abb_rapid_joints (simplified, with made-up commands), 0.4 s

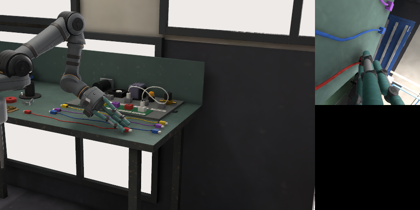R joints 28 -10 54 137 -134 75 21, 425 -405 31, -1 -86 -50, 86 -27 44, 21. Torso joints 746. Base. Camera -859 -1101 555, 88 38 -29, 41 -91 3
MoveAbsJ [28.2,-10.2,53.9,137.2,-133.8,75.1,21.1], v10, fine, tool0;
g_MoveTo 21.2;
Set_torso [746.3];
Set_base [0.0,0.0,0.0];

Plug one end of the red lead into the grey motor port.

MoveAbsJ [28.0,-9.8,49.4,139.0,-132.1,73.9,18.6], v60, fine, tool0;
g_MoveTo 0.3;
